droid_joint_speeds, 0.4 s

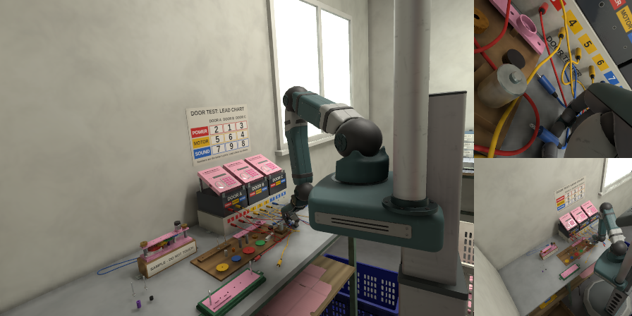R joints 39 61 128 -50 -18, 390 -263 -4, -5 -20 -98, 91 -42 4, 2, tips 18 34 106, 18 58 107, 6 44 64. Torso joints 721. Camera -75 733 527, 58 -79 -18, -81 -57 -10

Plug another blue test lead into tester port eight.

[0.09, 0.02, 0.02, -0.01, 1.04, 1.00, 0.000, 0.000, 0.000, 0.000, 0.000, 0.000, 0.000, 0.001, 0.003, 0.000]
